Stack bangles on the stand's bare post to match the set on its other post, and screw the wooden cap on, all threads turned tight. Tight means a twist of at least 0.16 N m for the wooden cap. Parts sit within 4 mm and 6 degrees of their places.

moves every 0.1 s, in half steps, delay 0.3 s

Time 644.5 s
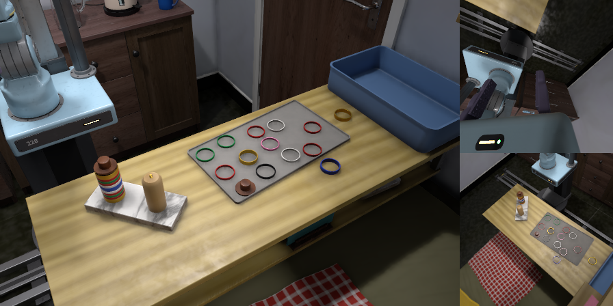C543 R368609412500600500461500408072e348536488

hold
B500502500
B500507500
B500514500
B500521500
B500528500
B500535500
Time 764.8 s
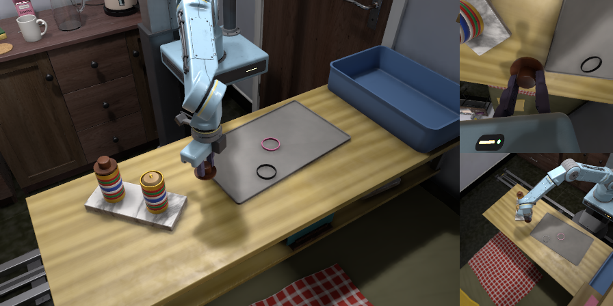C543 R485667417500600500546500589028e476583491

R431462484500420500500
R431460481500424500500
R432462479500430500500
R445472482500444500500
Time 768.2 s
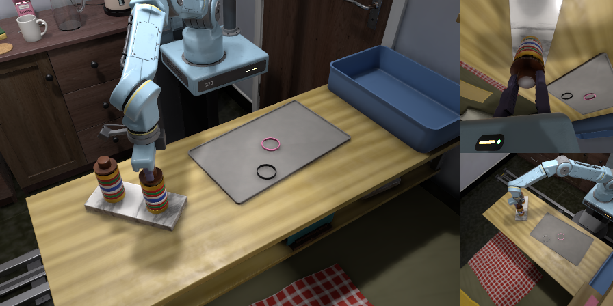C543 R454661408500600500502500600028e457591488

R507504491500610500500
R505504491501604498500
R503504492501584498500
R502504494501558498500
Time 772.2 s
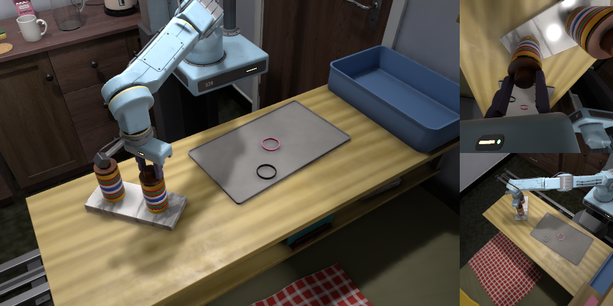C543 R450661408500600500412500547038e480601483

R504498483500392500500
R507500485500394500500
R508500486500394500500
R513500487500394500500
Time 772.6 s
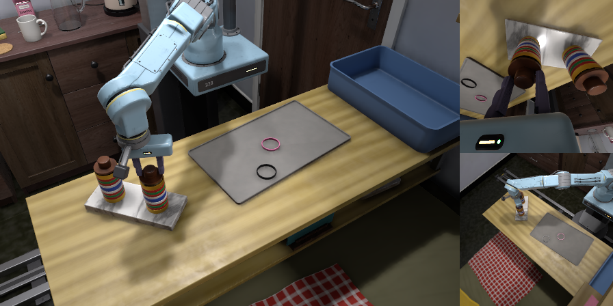C543 R449661404500600500405500469038e471603482

R516500490500396500500
R518500494500394500500
R517500498500392500500
R516498502500392500500
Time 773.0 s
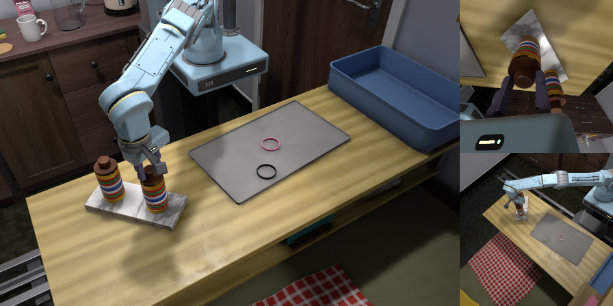C543 R451661401500600500448500415038e468606481

R517498504499392502500
R517500508499392502500
R516500512500390500500
R512500514500388500500
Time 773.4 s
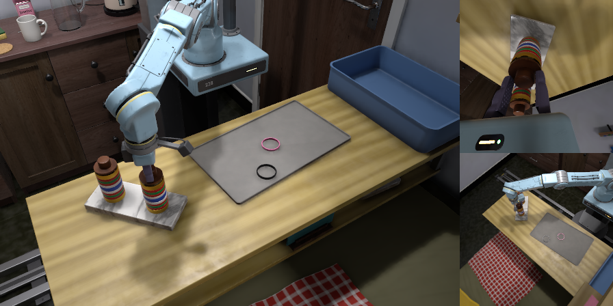C543 R455661401500600500525500403038e468606481

R509500515500390500500
R506500518500386500500
R501500518499388502500
R496500517499388502500
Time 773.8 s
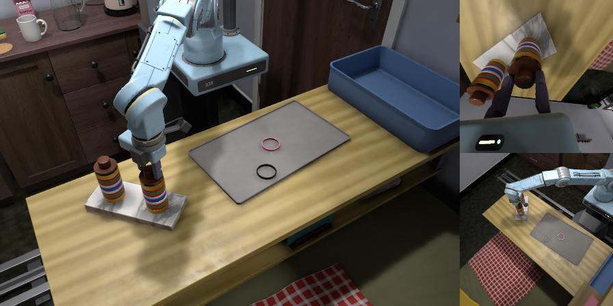C543 R458661403500600500588500452038e468599483

R493500518500388500500
R489500514500390500500
R487500513500392500500
R485500509499394502500
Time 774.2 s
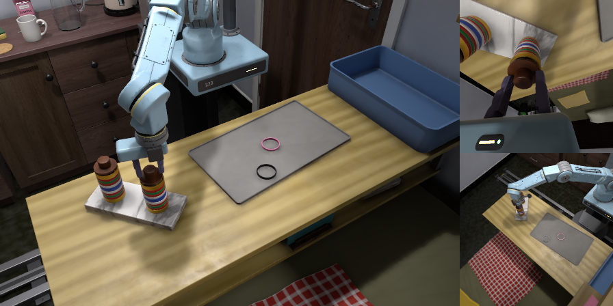C543 R458661407500600500589500545038e464591487

R482500506499394502500
R482502503500398500500
R483502499500398500500
R484502498500402500500
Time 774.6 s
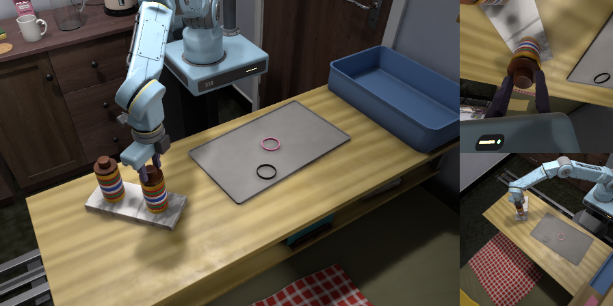C543 R456661409500600500538500593038e460589489

R489500494500416500500
R493500492500440500496
R499500492500466500500
R501502496500488500483
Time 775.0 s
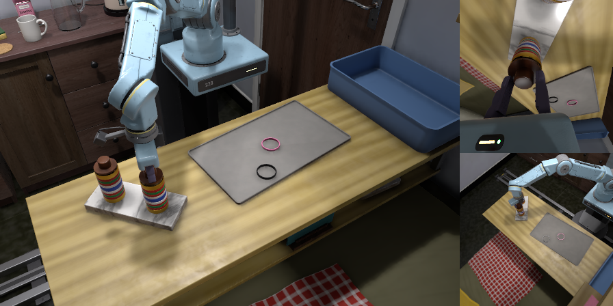C543 R452662410500600500462500593038e454591489

R502500497
hold
R500500500
hold
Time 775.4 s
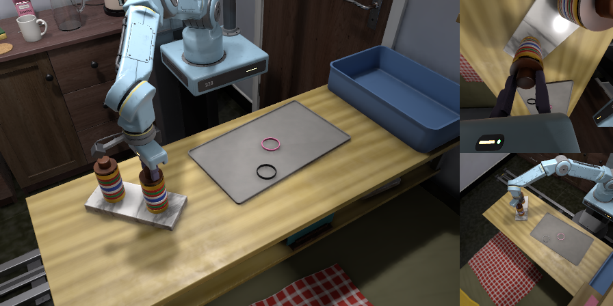C543 R452662408500600500437500578029e453593488

hold
R502500501500524500500
R505500504500552500500
R508502503500576500500
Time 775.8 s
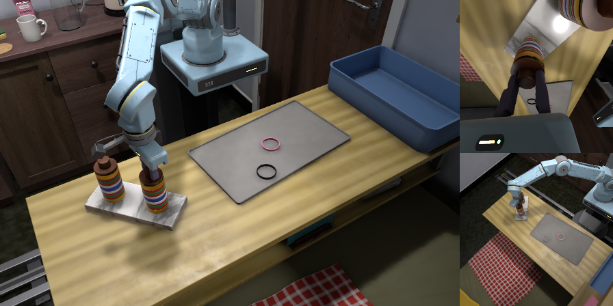C543 R452662408500600500437500578028e453593488

R510502503501594498500
R513502500501602498500
R513502500500604500500
R512502497500604500500
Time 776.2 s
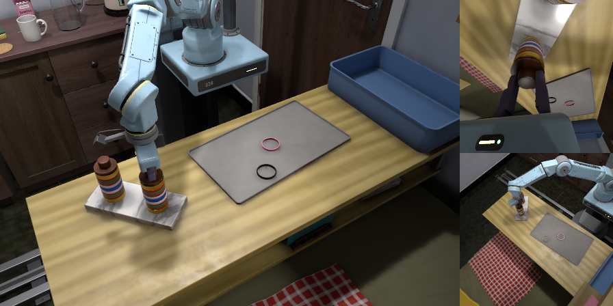C543 R453662409500600500485500599028e456592488

R512502494500606500500
R509502492500606500500
R507502491501608498500
R506502489501610498500
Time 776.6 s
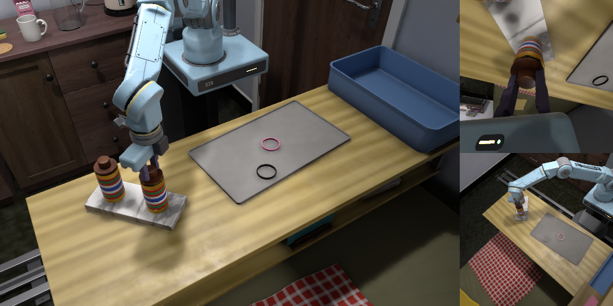C543 R456662408500600500559500581028e461591487

R504502488501610498500
R502502488501612498500
R499502489501614498500
R496502489501614498500
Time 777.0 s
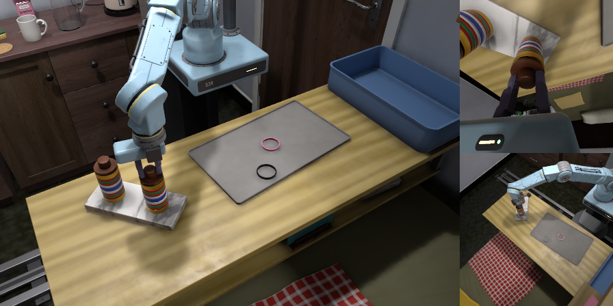C543 R457662406500600499597500522028e465593486

R493502489501614498500
R492502491501598498500
R495502493500566497500
R497502498498544499500
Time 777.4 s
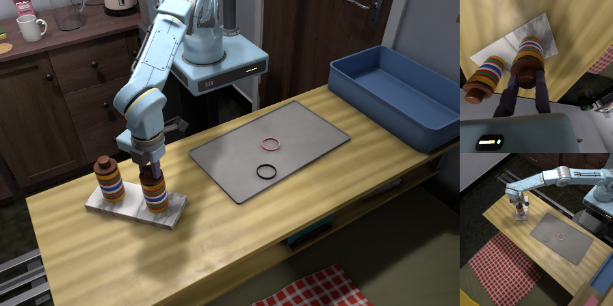C543 R456662403499600500574501432028e469600483

R497502498500536500500
R497502498500536500500
R497502498498536499500
R497502498498544499500
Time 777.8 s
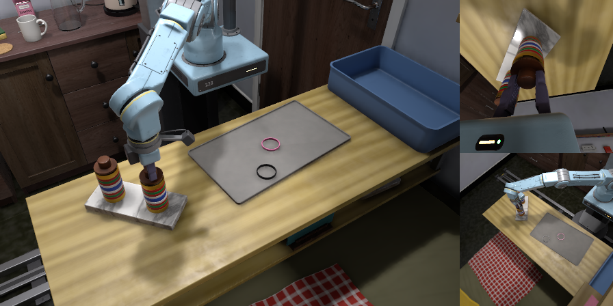C543 R455662402499600500544500410028e469602482

R494502498501572498500
R490502500500596497500
R489502501498604499500
R489502504500608500500
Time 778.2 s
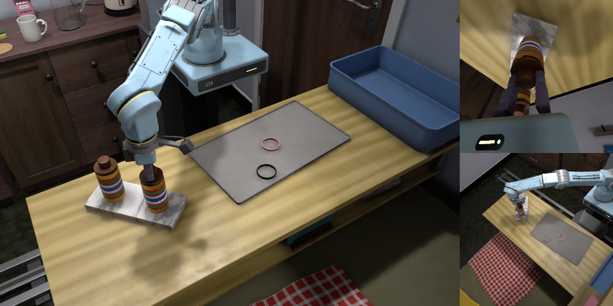C543 R454662402500600500512500401028e470603482

R491504505500608500500
R492504507500610500500
R495504509500606500500
R497504510500606500500
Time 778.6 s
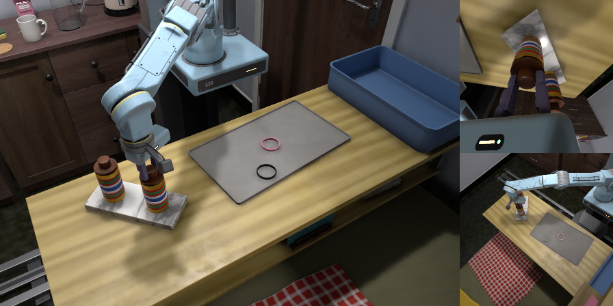C543 R451662403500600500430500429028e471604481

R498504509500584500500
R501504506500554500500
R502504504500540500500
R502504504500536500500
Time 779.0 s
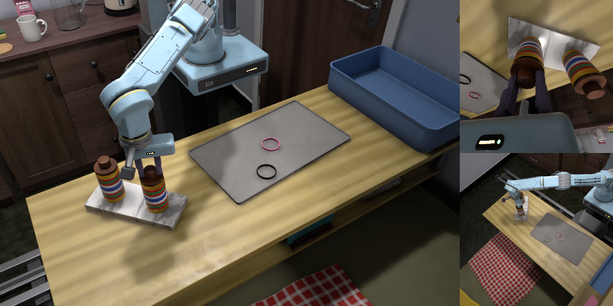C543 R450662405500600500401500488028e475603482

R500504503500538500500
R500504503501538498500
R502504504500542500500
R502504504500550500500
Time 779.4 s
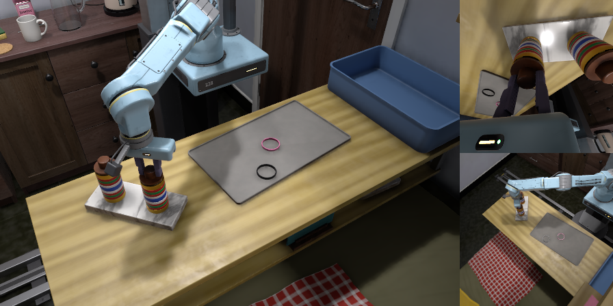C543 R450662406500600500402500520028e477602482

R502504504500538500500
hold
R500504500500502500500
hold
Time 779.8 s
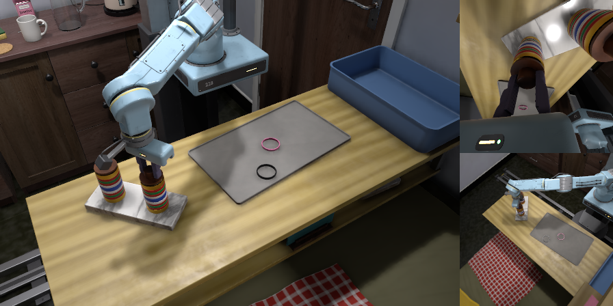C543 R451662407500600500414500551028e480602482

R500504500500500500510
R500502500
R500500500
R499498502
R495498503
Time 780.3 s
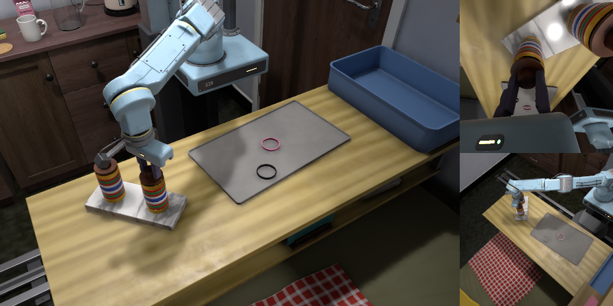C543 R451662407500600500416500554034e481602482

R492498501500482500500
R493500497500460500500
R495500491500430500500
R497498485500404500500
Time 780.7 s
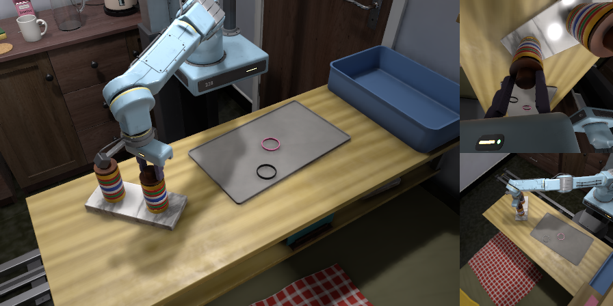C543 R450662408500600500415500553038e481602482

R499498482500392500500
R502500481500390500500
R505500484500392500500
R508498486500394500500
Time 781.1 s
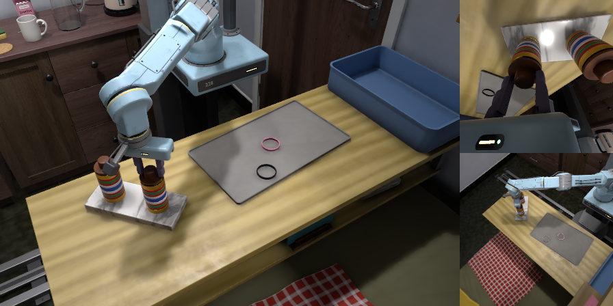C543 R449662406500600500400500507038e476602482

R513500487500392500500
R514500488500394500500
R516500492500392500500
R517500498500394500500
